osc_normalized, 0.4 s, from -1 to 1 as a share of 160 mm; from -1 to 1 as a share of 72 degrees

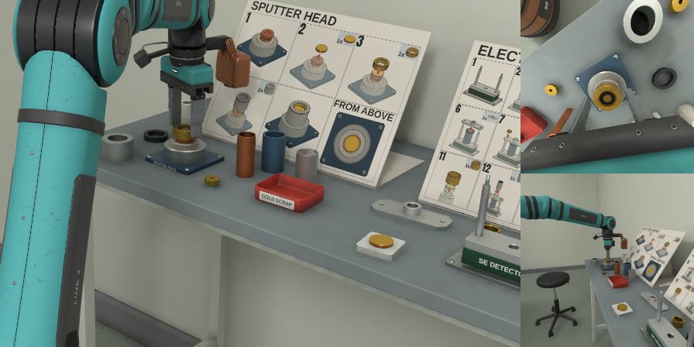R 694 471 73, 2 1 -100, 12 99 1, 62. Camera -289 -718 600, 66 66 -37, 72 -69 5

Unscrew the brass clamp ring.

[0.000, 0.000, -0.010, -0.001, 0.000, -0.005, -0.13]
